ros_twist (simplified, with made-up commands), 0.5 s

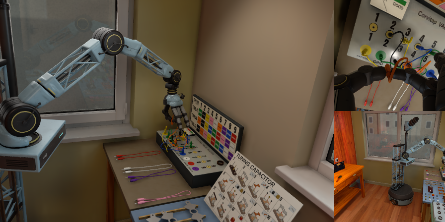R 722 510 951, 10 -4 -99, 65 -75 9, 6, tips 0 -18 157, 30 98 176, 0 12 159, -30 98 176. Base. Camera 609 -1118 1631, 4 93 -35, 100 -2 8

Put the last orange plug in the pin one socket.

twist: {linear: {x: 0.064, y: 0.139, z: -0.033}, angular: {x: -0.01, y: -0.01, z: 0.34}}
gripper: {position: 0.000}
thumb: {thumb_x: 0.000, thumb_y: 0.000, thumb_z: 0.000}
index: {index_x: 0.000, index_y: 0.000, index_z: 0.000}
middle: {middle_x: 0.000, middle_y: 0.000, middle_z: 0.000}
ring: {ring_x: 0.000, ring_y: 0.000, ring_z: 0.000}
cmd_vel: {linear: {x: 0.000, y: 0.000}, angular: {z: 0.000}}
